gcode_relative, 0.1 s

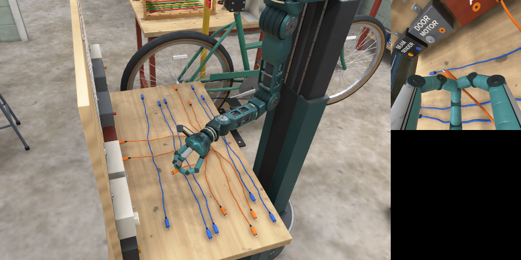R 507 153 73, 79 26 -56, -43 -42 -80, 1, tips 0 -6 134, 9 5 138, -9 5 138. Base. Camera 796 858 938, -33 -67 -66, -91 41 5

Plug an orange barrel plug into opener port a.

G91 G1 X8.0 Y-6.4 Z0.3 A-0.5 B0.3 C-2.9 S0.0
